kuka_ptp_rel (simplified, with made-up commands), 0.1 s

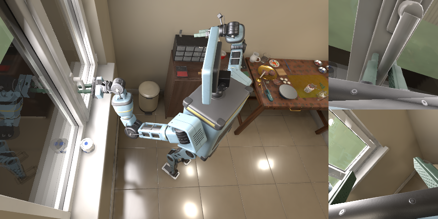R joints 104 66 -31 129 -88 89 64, 340 -262 1442, 82 37 -43, 23 -91 -35, 110. L joints 60 22 -2 105 -23 -89 -151, 555 492 1334, 70 69 -18, 71 -69 12, 19. Torso joints 520. Camera -146 733 2219, 28 -45 -85, -74 -66 11

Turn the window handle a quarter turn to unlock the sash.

R: PTP_REL {A1 0.11, A2 -0.02, A3 0.03, A4 0.07, A5 0.05, A6 0.08, A7 0.10}
L: PTP_REL {A1 0.18, A2 -1.38, A3 0.92, A4 -0.31, A5 -0.41, A6 1.22, A7 3.26}
L: GRIP(0.1)
